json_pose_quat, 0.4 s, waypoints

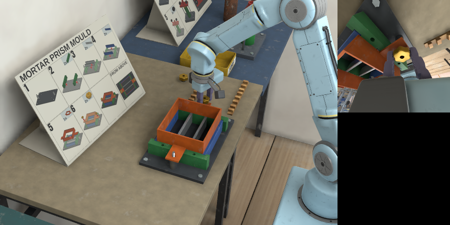R 501 -135 878, -1 0 -100, -40 -92 0, 32. Camera 102 1130 1893, 29 -72 -63, -92 -39 2
{"arm": {"position": [0.501, -0.135, 0.878], "rotation": [0.000, -0.979, 0.204, 0.006], "gripper": 0.032}}

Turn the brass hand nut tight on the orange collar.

{"arm": {"position": [0.512, -0.147, 0.879], "rotation": [-0.003, -0.794, 0.607, 0.004], "gripper": 0.021}}
